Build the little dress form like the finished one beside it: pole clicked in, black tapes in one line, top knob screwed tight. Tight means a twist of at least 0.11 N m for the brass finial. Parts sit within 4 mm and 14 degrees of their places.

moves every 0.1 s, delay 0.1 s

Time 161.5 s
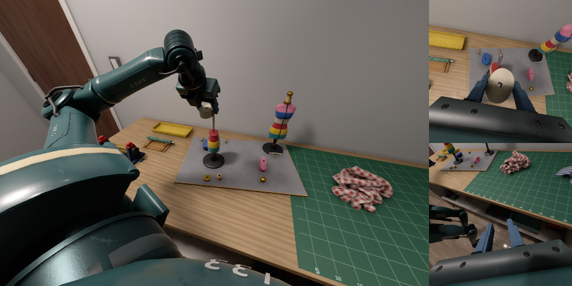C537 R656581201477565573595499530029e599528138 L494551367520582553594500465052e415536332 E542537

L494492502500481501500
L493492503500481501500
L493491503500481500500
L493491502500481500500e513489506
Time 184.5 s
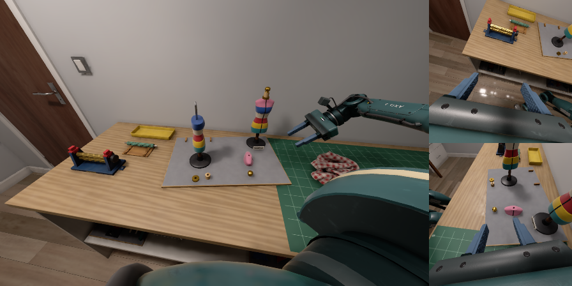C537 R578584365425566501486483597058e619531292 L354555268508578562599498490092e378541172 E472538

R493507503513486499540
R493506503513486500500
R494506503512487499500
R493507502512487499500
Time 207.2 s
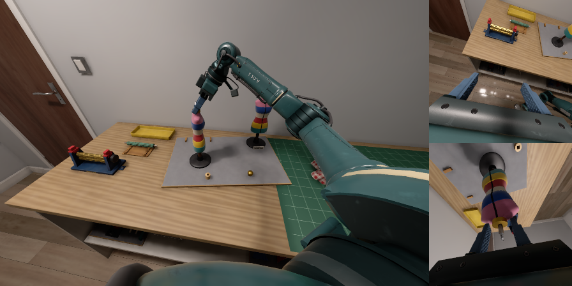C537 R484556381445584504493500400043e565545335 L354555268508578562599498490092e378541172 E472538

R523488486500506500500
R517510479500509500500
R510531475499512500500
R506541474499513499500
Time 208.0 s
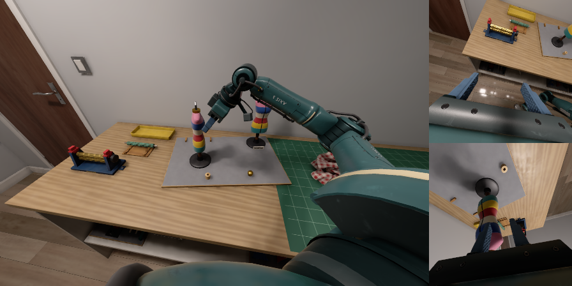C537 R494574364450584521463501407039e588555325 L354554268508578562599498490092e378541172 E472538

R504547481499513500500
R503547482499513500500e511509490
R504546483499513500500
R504545484500512500500
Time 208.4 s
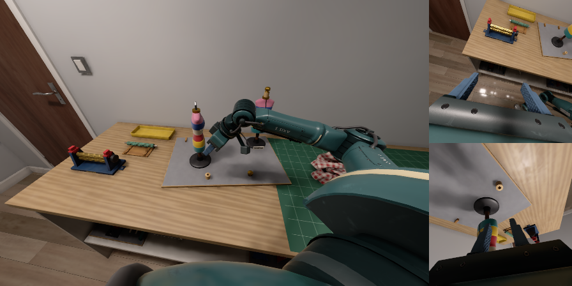C537 R496592357454584528448500415039e592559321 L354554268508578562599498490092e378541172 E472538

R504544484500512500500
R503537486499510500500
R503527490499508500500
R502515495
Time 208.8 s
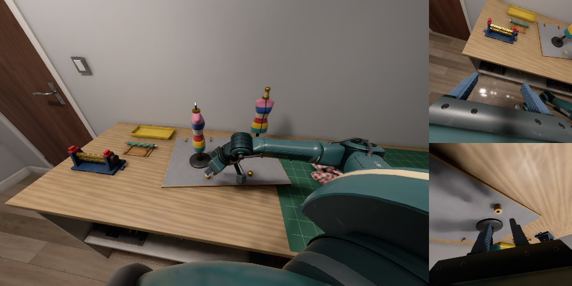C537 R497612349460584536433500426039e594566318 L354555268508578562599498490092e378541172 E472538

hold
R500500500
hold
R499501501500501500500
R498508506501501499500
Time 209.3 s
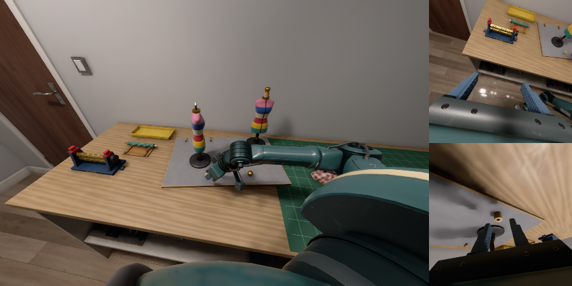C537 R498615349461584537431500427039e593567317 L354555268508578562599498490092e378541172 E472538

R496515510501501498500
R494518511
R493518510500501500500
R492518509
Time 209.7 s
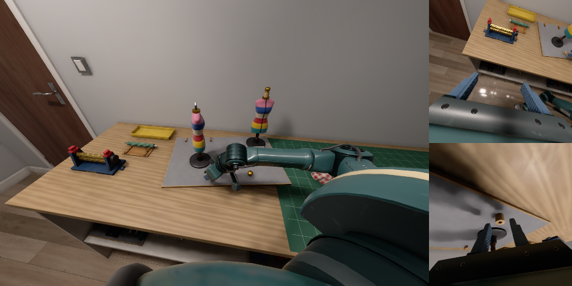C537 R496621353463585538430502428039e589571318 L354555268508578562599498490092e378541172 E472538

R492516508
R495510504
R499504501
hold
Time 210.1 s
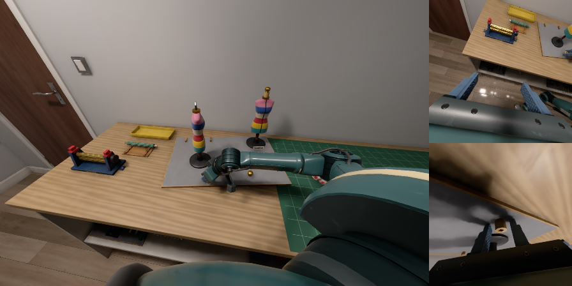C537 R493627355463585538430502429039e587574319 L354555268508578562599498490092e378541172 E472538

R501500500500500500478
hold
hold
hold
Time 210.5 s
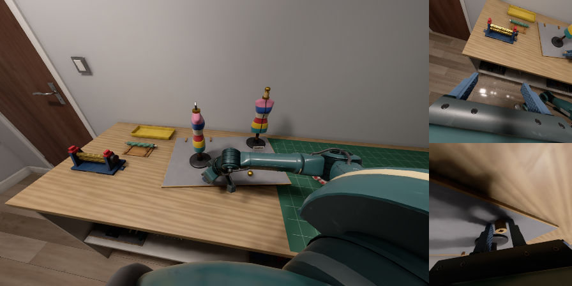C537 R493627355463585538430501429024e587573318 L354555268508578562599498490092e378541172 E472538

hold
hold
R500500500500500500494
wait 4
R499485501
R499468501
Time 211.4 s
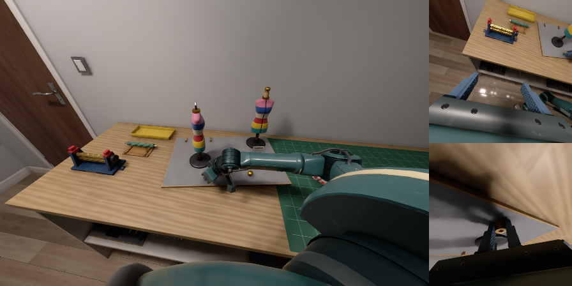C537 R493626355463585538430501429022e587573318 L354555268508578562599498490092e378541172 E472538

R499455502500499500500e502480509
R500450503500498500500
R499446504500498499500
R498446505500498500500
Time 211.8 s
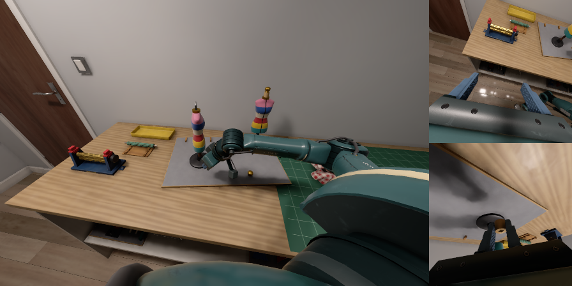C537 R493603356462584538431502427022e587564323 L354555268508578562599498490092e378541172 E472538

R497446506500498500500
R498446506500498500500
R497446506500498500500
R497447506500498500500
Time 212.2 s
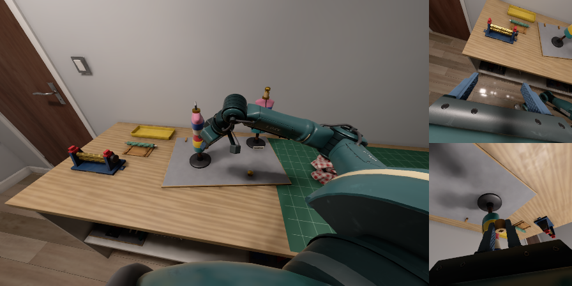C537 R492579359461584536433501425022e583557327 L354555268508578562599498490092e378541172 E472538

R497446506500497500500
R498446506
R497447509500498500500
R495451513500498500500
